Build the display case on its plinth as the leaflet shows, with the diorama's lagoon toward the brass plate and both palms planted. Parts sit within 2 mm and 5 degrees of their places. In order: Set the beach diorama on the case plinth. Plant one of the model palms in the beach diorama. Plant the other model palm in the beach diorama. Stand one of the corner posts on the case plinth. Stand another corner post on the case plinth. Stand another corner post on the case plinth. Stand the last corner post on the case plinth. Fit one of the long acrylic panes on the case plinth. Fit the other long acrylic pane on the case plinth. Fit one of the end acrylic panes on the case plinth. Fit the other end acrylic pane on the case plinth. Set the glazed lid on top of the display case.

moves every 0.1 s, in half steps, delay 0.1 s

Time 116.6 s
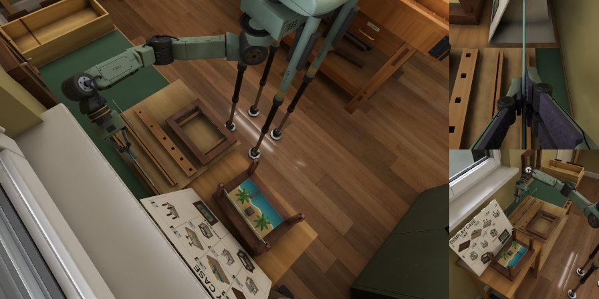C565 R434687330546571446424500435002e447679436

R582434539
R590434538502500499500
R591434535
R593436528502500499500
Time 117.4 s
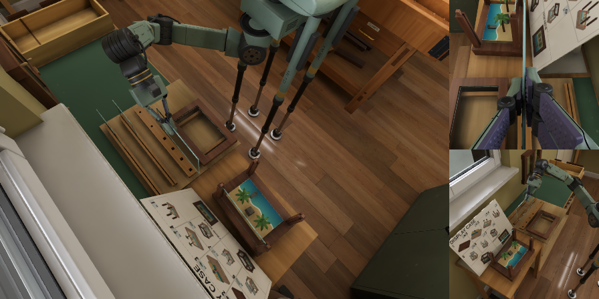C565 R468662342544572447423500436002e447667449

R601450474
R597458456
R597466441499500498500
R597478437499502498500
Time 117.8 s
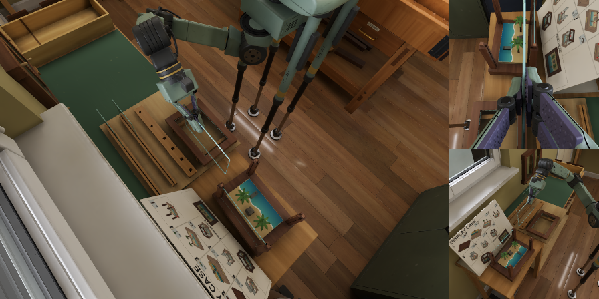C565 R491650337543573447423500437002e449657443

R598486441
R600496446497502499500
R605504447
R605510453497502497500
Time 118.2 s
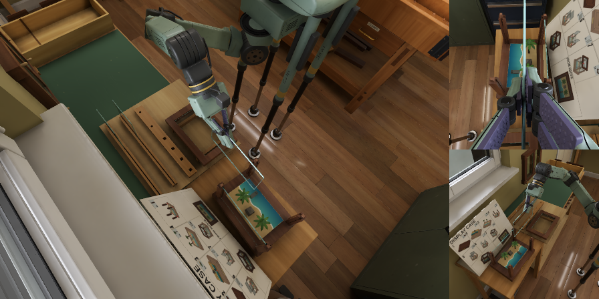C565 R512647325543572446422500437002e453647429

R608514456
R605520462497502499500e529482440
R594522467497502499500e526504431
R574518474e519510443
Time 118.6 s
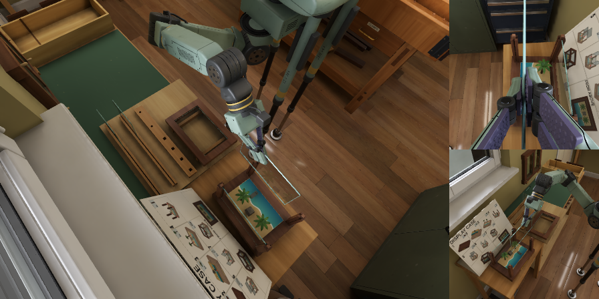C565 R535649315544571445421500438002e459641416

R549512482e516502465
R525506492e510498484
R510502497
hold
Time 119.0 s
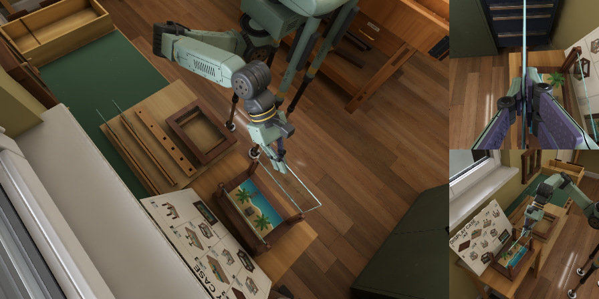C565 R546652311544571444421501439002e463642407

hold
hold
R498502501497502499500
R498506501
R498510501499502498500
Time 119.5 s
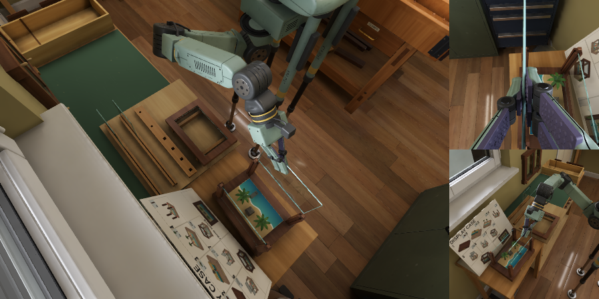C565 R547653311544570444421500439002e462642408

R500510500
R500512500
R500512500
R498512501
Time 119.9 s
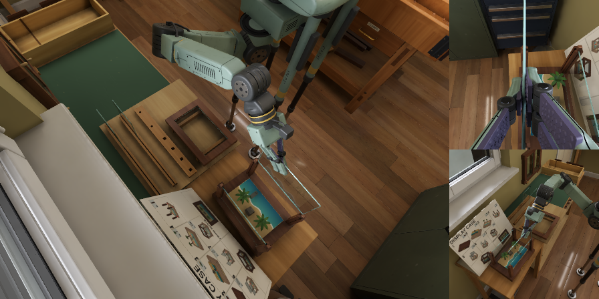C565 R547655311544570443420501440002e462643408

R498512501
R500512500
R500510500
R500510500
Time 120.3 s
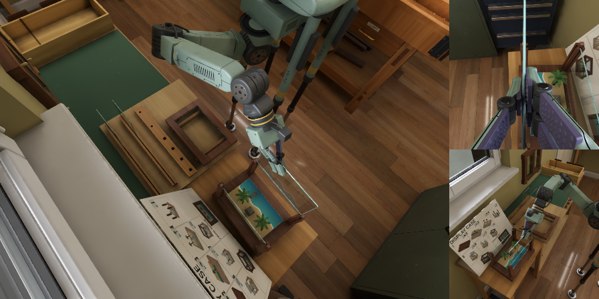C565 R546657311544570443420501440002e461644408

R500510500
R500506500
hold
hold
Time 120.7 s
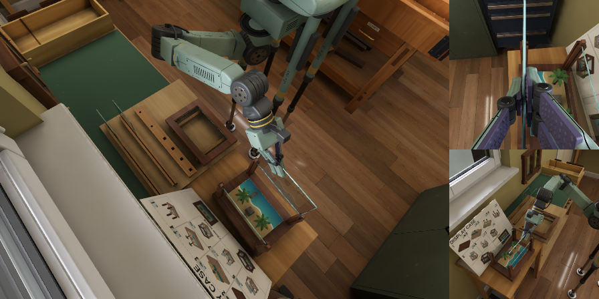C565 R546659311544570443420501440002e461645408

R500522500
R500546500
R500570500
R500582500
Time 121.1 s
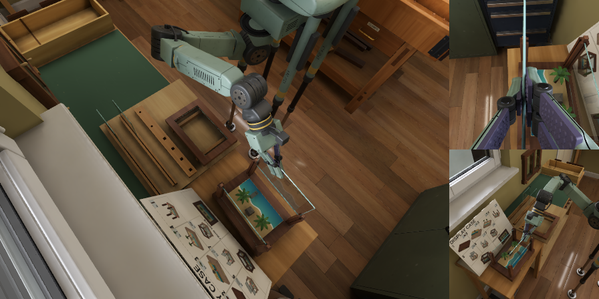C565 R546664311544570443420501440002e460647409

R500586500
R500584500
R500568500
R501550502
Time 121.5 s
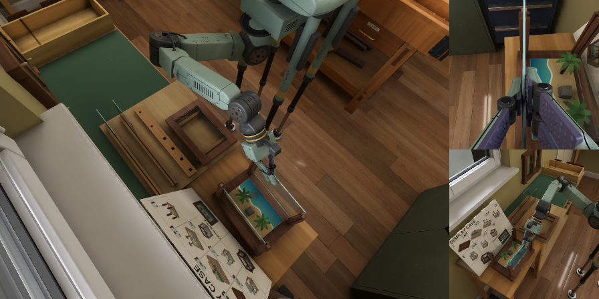C565 R547679311544570443420501440002e457653410

R501532502
R500520500
R500508500
hold
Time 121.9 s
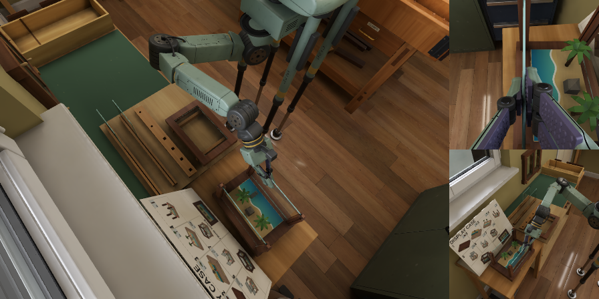C565 R546690311544570443420501440002e456656410

hold
R500502500500502500518
hold
R500500500
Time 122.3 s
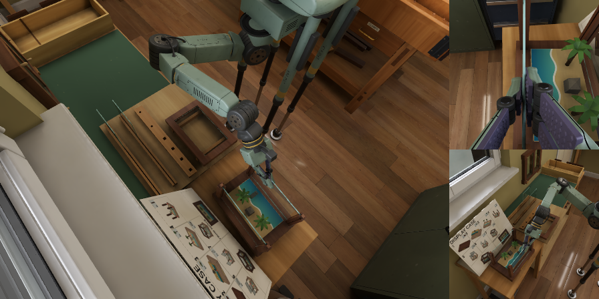C565 R547690311543570443420500440006e456656410

hold
hold
hold
R500484500
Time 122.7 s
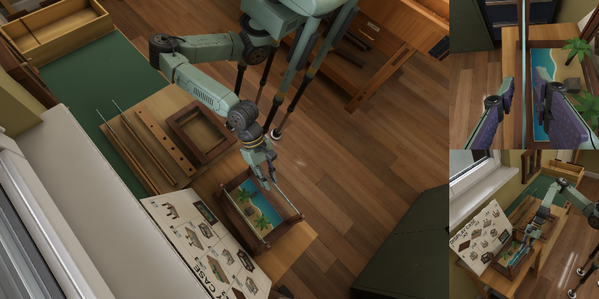C565 R547690311543570443420501440024e456656410

R500454500
R496432501
R493434504
R475450512501498502500
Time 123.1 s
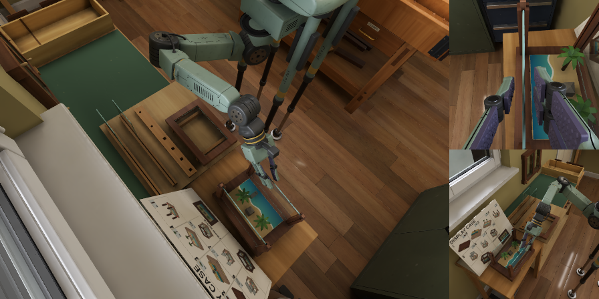C565 R546682311543570443420501440024e457653410

R445468524503498501500
R419484537503498501500
R403492544503498501500
R395498547503498503500
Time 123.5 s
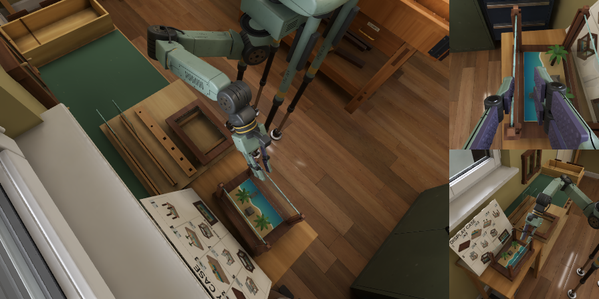C565 R536674316543571444420500440024e454653418

R395500547505498503500
R395500547505500503500
R393500545503500503500
R394502543503498503500
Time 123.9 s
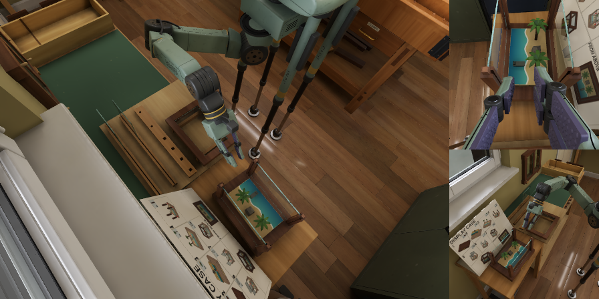C565 R514674326542573446421501439024e448661434

R392504544505498503500
R393504541505498503500
R392502542503498503500
R395504540503500503500
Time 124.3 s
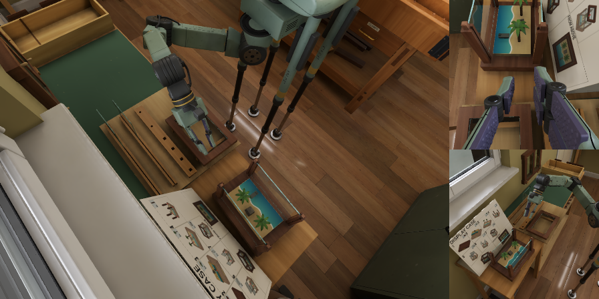C565 R492674336542575448422501438024e447667447

R391506540503500503500
R391506540503498503500
R393506539503498503500
R391506540503500503500
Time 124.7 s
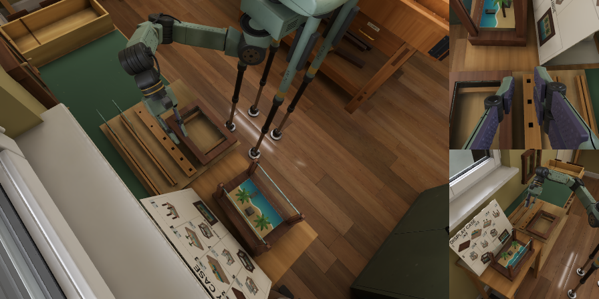C565 R469675344541576450422500437024e447671454

R395508538503500503500
R395510540503500503500
R395512545503498503500
R396516549504498505500
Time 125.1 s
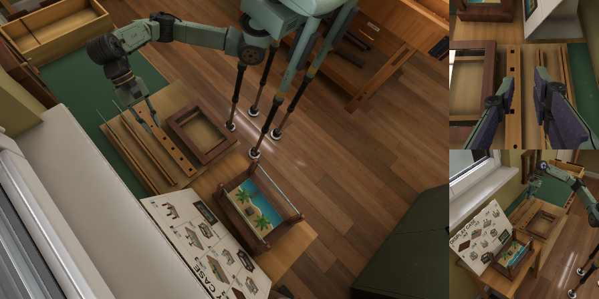C565 R447676353540578451423500437024e447672458

R401518551506500504500
R407524556506500506500
R415530561506498506500
R434528555506498506500
